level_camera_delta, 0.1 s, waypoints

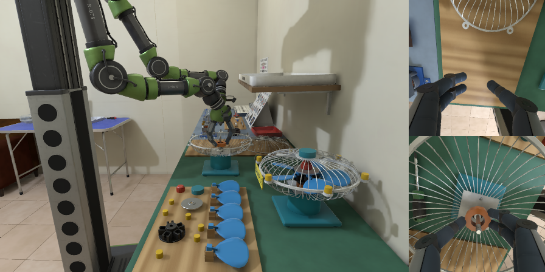R 59 283 973, -2 100 -2, -96 -2 -28, 36, tips 0 -27 145, 12 27 146, -12 26 147. L 80 264 1303, 0 100 0, -7 -1 -100, 36, tips 0 27 146, 12 -26 146, -12 -26 147. Base. Camera 407, -1 25 97, 100 3 0

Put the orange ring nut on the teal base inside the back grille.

R500514500502500498485t500512497i500490497m500489498 L500500500500500500501t500500499i500501500m500500500 B500500500
